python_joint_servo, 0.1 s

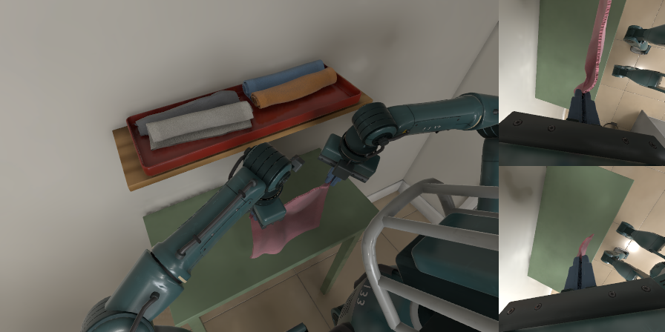R joints 139 26 -97 105 -56 90 132, 363 -49 293, 23 3 -97, -79 -58 -20, 3. L joints 141 44 -99 113 123 -94 -22, 360 153 292, 22 -4 -97, -97 0 -23, 4. Torso joints 249. Base. Camera 53 316 836, 60 -29 -75, -44 -90 -1
right.servo_j([2.428, 0.446, -1.685, 1.824, -0.976, 1.562, 2.306])
right.gripper.move(0.003)
left.servo_j([2.463, 0.773, -1.730, 1.974, 2.140, -1.637, -0.379])
left.gripper.move(0.004)
torso.move(0.249)
base.move(0.000, 0.000, 0.000)

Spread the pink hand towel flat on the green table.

right.servo_j([2.429, 0.452, -1.696, 1.855, -0.981, 1.546, 2.347])
left.servo_j([2.472, 0.781, -1.751, 2.005, 2.138, -1.621, -0.370])
torso.move(0.251)
